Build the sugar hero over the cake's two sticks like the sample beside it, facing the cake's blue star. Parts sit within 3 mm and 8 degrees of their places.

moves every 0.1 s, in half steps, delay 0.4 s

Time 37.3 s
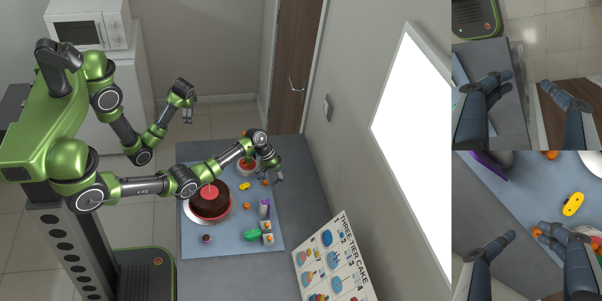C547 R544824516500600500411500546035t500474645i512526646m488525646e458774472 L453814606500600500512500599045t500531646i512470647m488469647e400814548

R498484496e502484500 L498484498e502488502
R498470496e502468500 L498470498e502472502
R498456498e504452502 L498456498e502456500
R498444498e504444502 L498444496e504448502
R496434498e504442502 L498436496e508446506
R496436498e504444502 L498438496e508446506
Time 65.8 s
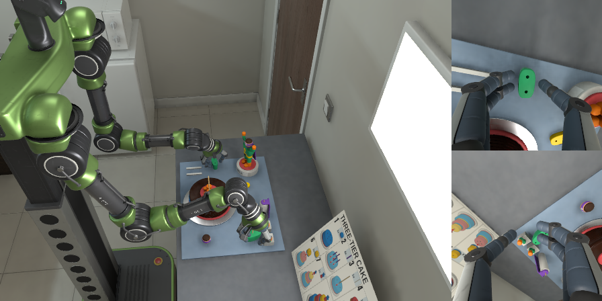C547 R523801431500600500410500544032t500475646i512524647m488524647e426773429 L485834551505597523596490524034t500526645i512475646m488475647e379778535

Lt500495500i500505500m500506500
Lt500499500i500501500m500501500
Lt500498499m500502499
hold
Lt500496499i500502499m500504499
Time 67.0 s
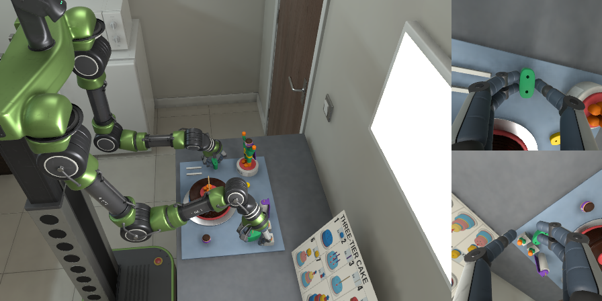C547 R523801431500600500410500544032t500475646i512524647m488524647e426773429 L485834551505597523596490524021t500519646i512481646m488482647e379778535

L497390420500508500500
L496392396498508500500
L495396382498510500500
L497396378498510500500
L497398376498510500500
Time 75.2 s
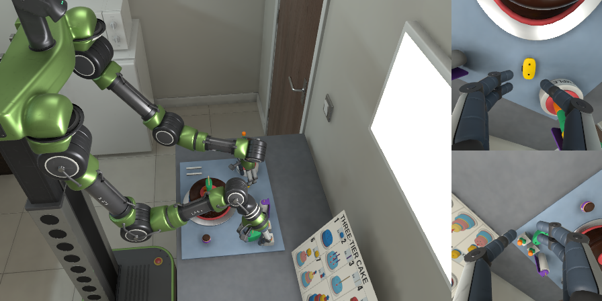C547 R523801431500600500410500544032t500475646i512524647m488524647e426773429 L519827522501600500447501585044t500531646i512470646m488470647e444756523

hold
L500522502
L502546504
L500556504
L498550502
L496532500
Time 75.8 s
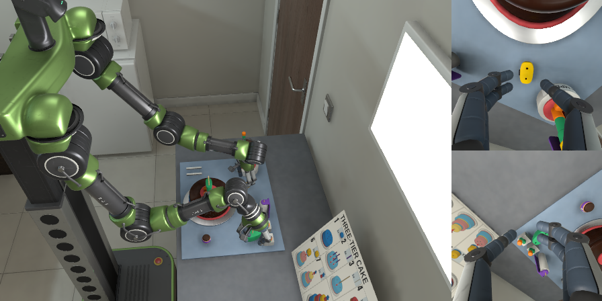C547 R523801431500600500410500544032t500475646i512524647m488524647e426773429 L518828522500600500447500585044t500531646i512470646m488470647e444755523

L496514500
hold
hold
hold
hold
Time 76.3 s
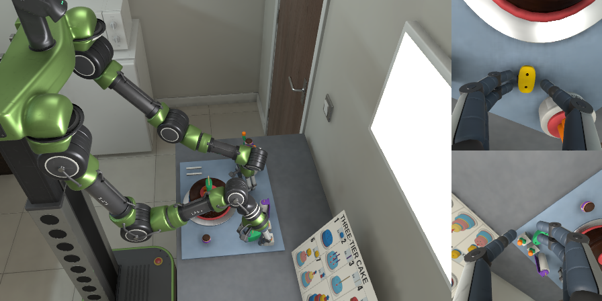C547 R523801431500600500410500544032t500475646i512524647m488524647e426773429 L519838522500600500447500585044t500531646i512470646m488470647e448751522

L496502502500498500500t500495500i500505500m500505500
hold
Lt500494500
Lt500494500i500505500m500506500
Lt500494499i500505500
Lt500494499m500506499
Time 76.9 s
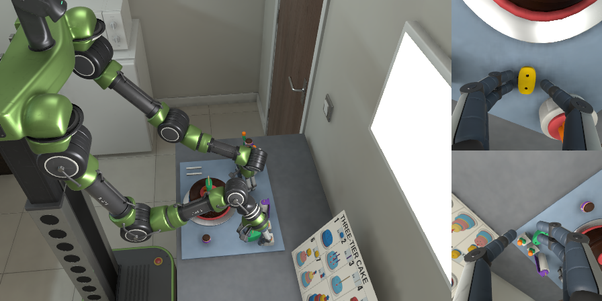C547 R523801431500600500410500544032t500475646i512524647m488524647e426773429 L519838522500600500446500584040t500530646i512474646m488471647e449751522

Lt500494499i500505500m500506499
Lt500498500i500505500m500506500
Lt500501500i500499500
Lt500501500m500505500
Lm500505500
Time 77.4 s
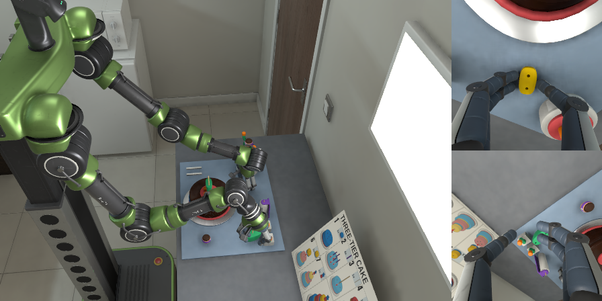C547 R523801431500600500410500544032t500475646i512524647m488524647e426773429 L519838522500600500446500584030t500524645i512479647m488475647e449751522

hold
Lm500506500
hold
Lm500507499
Lm500507499
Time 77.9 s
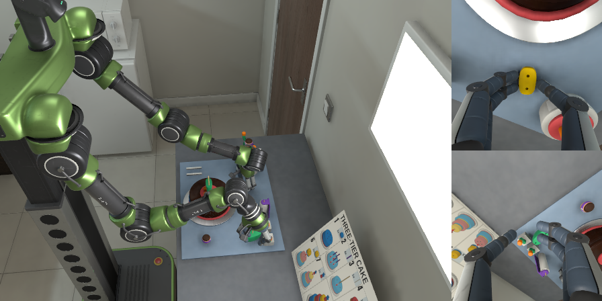C547 R523801431500600500410500544032t500475646i512524647m488524647e426773429 L519838522501600500446500584028t500524645i512478647m488479647e449751522

L494492504500502502500
L494474506500504502500m500507499
L496450504500514502500t500497499i500502499m500501499
L496428502500524500500
L496412500500538500500
L496402500500550500500i500501500m500502499
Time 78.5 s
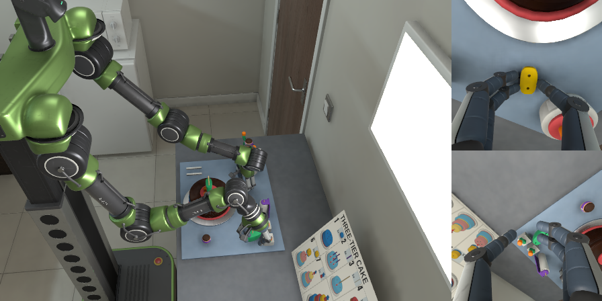C547 R523801431500600500410500544032t500475646i512524647m488524647e426773429 L519837522500600500447500585027t500525646i512478647m488484647e448752523

L496396498500562500500
L492394496500572500500
L482394491500580500500
L469398483500584500500
L453408472500586500500
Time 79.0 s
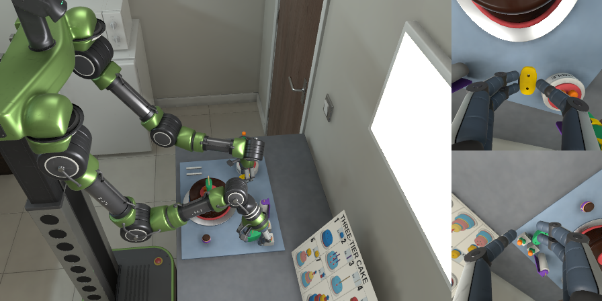C547 R523801431500600500410500544032t500475646i512524647m488524647e426773429 L519819522500600499474501596025t500524645i512480646m488482647e439760523

L438422460500590500500
L424440451500592498500
L414458445500594498500
L406472440500594500500
L399480436500594500500
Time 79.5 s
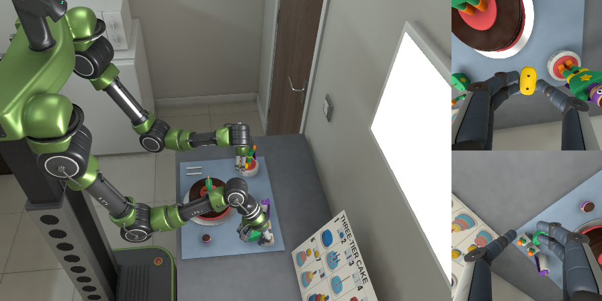C547 R523801431500600500410500544032t500475646i512524647m488524647e426773429 L512798517499600499535501594025t500523645i512480646m488482647e426767523

L393484430500592500500
L387486426498588500500
L397496432498574500500
L420514447498556502500
L449522468498534502500
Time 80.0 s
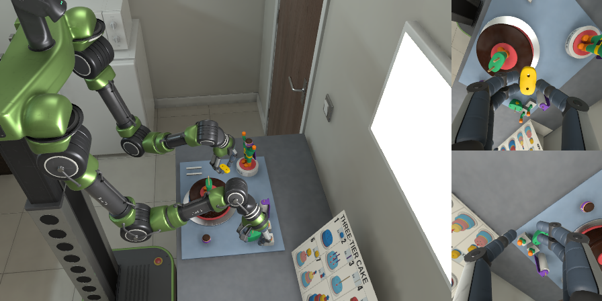C547 R523801431500600500410500544032t500475646i512524647m488524647e426773429 L492791504500600500587501549025t500523645i512480646m488482647e406775525

L473518485
L490508496498506500500
hold
hold
hold
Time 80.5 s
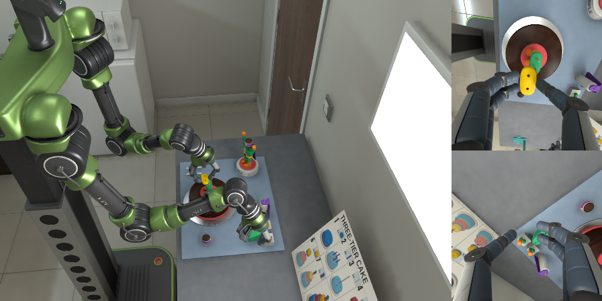C547 R523800431500600500410500544032t500475646i512524647m488524647e426773429 L477793493499600499599501512025t500523645i512480646m488482647e393777529

L506500512504502502500
L517502523508504502500
L523506531510506504500
L521508529508504502500
L513506520
hold
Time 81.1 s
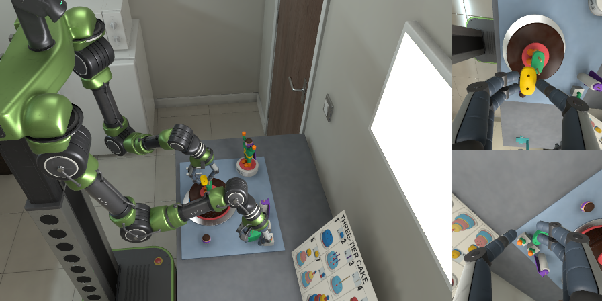C547 R523800431500600500410500544032t500475646i512524647m488524647e426773429 L477794494498600500599502510025t500523645i512480646m488482647e394777529

L500500504
hold
hold
hold
L498506500500502500500
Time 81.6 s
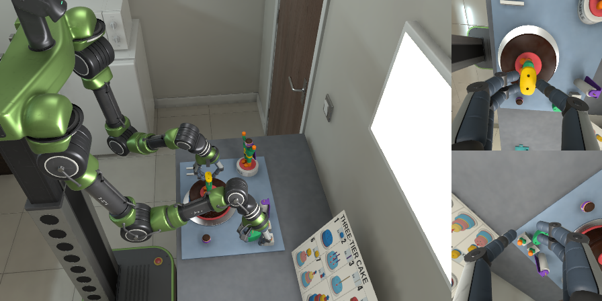C547 R523801431500600500410500544032t500475646i512524647m488524647e426773429 L481795499497600504600502508025t500523645i512480646m488482647e395777529

L498512500
L496520502
L496522502500502500500
L498520500
L498518500
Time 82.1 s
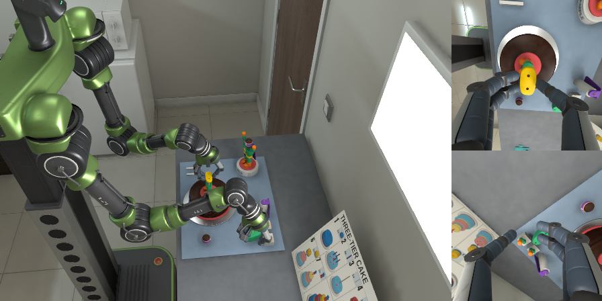C547 R523801431500600500410500544032t500475646i512524647m488524647e426773429 L481796499497600504600502508025t500523645i512480646m488482647e395777529

L498520500
L498522500
hold
hold
hold
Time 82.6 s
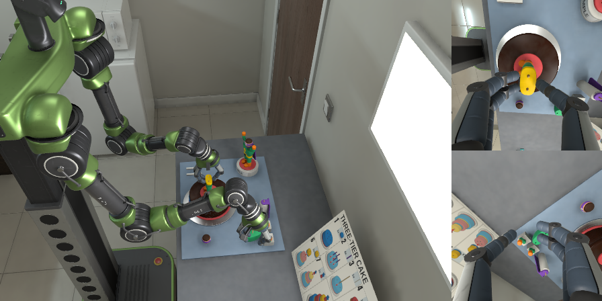C547 R523801431500600500410500544032t500475646i512524647m488524647e426773429 L481801499497600505600502507025t500523645i512480646m488482647e393778530

hold
Lt500499500m500501500
Lt500501500m500501500
Lt500502500i500498500m500498500
Lt500503500i500497500m500497500
Lt500504500i500495500m500495500
Lt500505500i500493500m500490500
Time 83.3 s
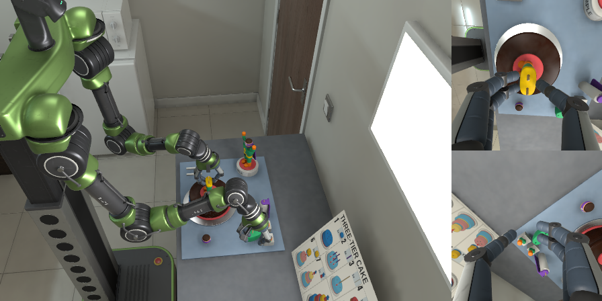C547 R523801431500600500410500544032t500475646i512524647m488524647e426773429 L481803499497600504600502507025t500523645i512480646m488482647e392778531

hold
hold
hold
Li500499501
hold
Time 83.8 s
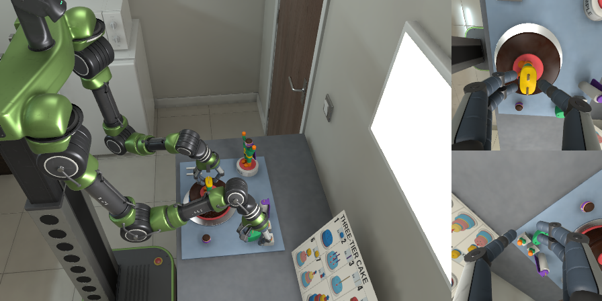C547 R523801431500600500410500544032t500475646i512524647m488524647e426773429 L481803499497600504600502507037t500529645i512474646m488475647e392778531

hold
R499512524500516500500t500492500i500508500m500508500 L496476502500498500500
R500528548500534500500 L494458512500496500500
R501544576500558500500 L488456553500486500500
R501554590498576500500 L478472601498474500500
R504558600498588500500 L469490639498460498500
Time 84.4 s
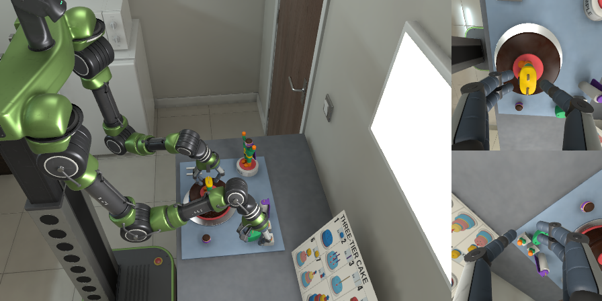C547 R523801432500600501411500546035t500473646i512525647m488525647e426773429 L481802499497600505600503507042t500530645i512471647m488471647e393778531

R504560598498590500500 L466498655498450498500
R503562576500574498500 L464502660498442498500
R500562548500550498500 L462502660500440498500
R499546522500528500500 L462504660500438498500
L462502658500440496500
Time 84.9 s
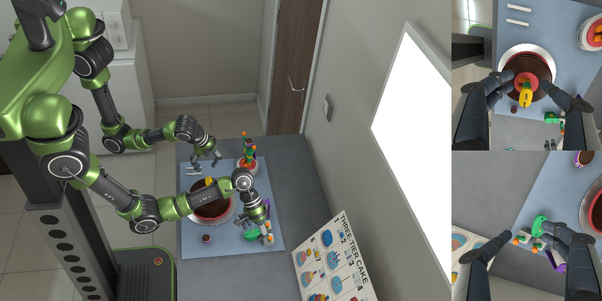C547 R524813450499600500448500585047t500467646i512532647m488532647e434769438 L477796519497600502596502528042t500530645i512471647m488471647e386778534

L462502658502442496500
R498500500 L464504654502450498500
L471516627502460498500
L480524593502472500500
L488520553
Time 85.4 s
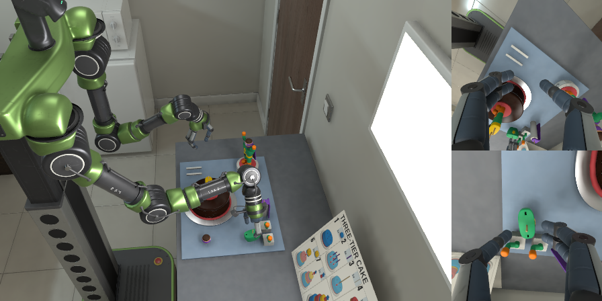C547 R524821457500600499469500595047t500467646i512532647m488532647e438766442 L469797554499600499575501566042t500530645i512471647m488471647e379778534

L493510522502494500500
L496502506
hold
hold
hold
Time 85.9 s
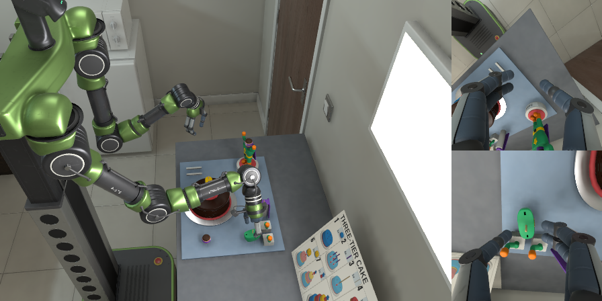C547 R524821457500600500469500595047t500467646i512532647m488532647e438766442 L465800573499600499560501580042t500530645i512471647m488471647e379778533

R498522498
R500546498502498498500
R500556496
R500550498
R498532498
R498516500500500500500
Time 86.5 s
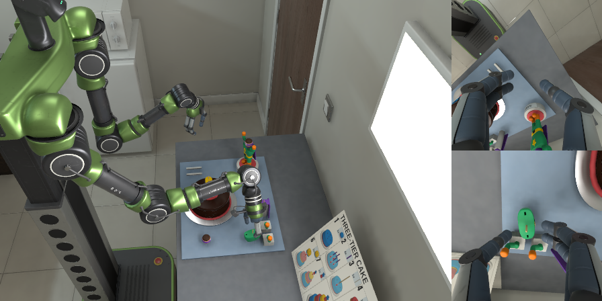C547 R524823457500600500469500595047t500467646i512532647m488532647e438766442 L465801573500600500560500580042t500530645i512471647m488471647e379778533

hold
hold
R498498498
hold
hold
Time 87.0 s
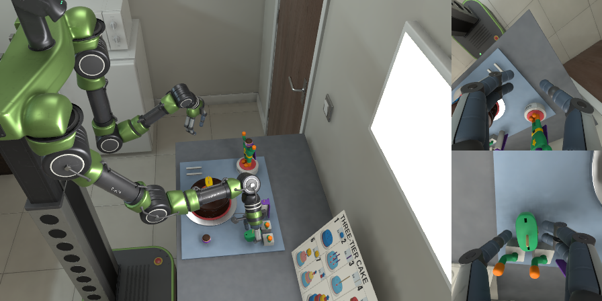C547 R525832457500600500468500595047t500467646i512532647m488532647e439766442 L465801573500600500560500580042t500530645i512471647m488471647e379778533

hold
R498498496
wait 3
R498500500t500504500i500496500m500496500
Rt500505500i500495500m500495500
Rt500505500i500495500m500495500
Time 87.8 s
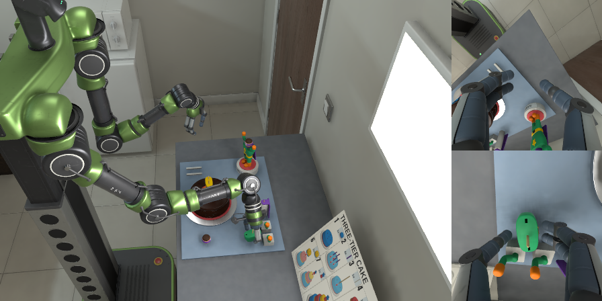C547 R525832456500600500468500595047t500467646i512532647m488532647e438766442 L465801573500600500560500580042t500530645i512471647m488471647e379778533

Rt500505500i500495500m500495500
R498498500t500505500i500495500m500495500
Rt500505500i500495500m500495500
Rt500505500i500495500m500495500
Rt500501500i500499500m500499500
Rt500504498i500497499m500497499
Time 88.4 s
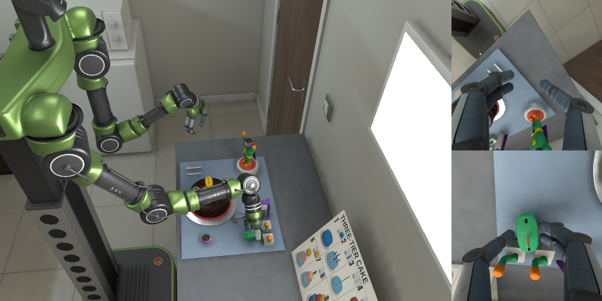C547 R525832456500600500468500595035t500473646i512526647m488526647e439766442 L465801573500600500560500580042t500530645i512471647m488471647e379778533

Rt500505498
Rt500506498i500496499m500496499
Ri500496499m500496499
hold
Ri500496499m500496499
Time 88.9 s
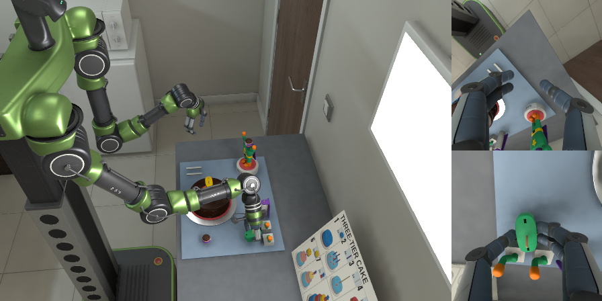C547 R525832456500600500468500595029t500477645i512523647m488523647e439766442 L465801573500600500560500580042t500530645i512471647m488471647e379778533

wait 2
R496478500500498500500
R490458504500494500500
R473436521500484500500
R452424540500472500500
R432414557500458500500
R421410567500448502500
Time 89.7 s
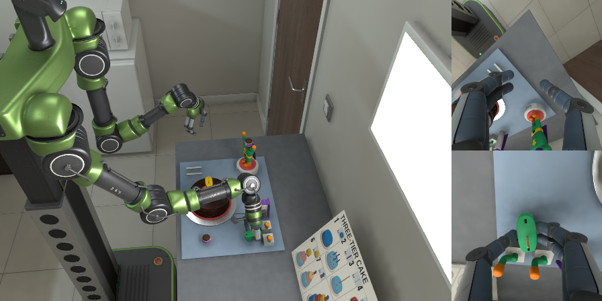C547 R524830456500600500468500595026t500478645i512522647m488522647e438766442 L465801573500600500560500580042t500530645i512471647m488471647e379778533

R415408571502440502500
R413408573502434502500
R413406571502430502500
R413406571502426502500
R413406573502426502500
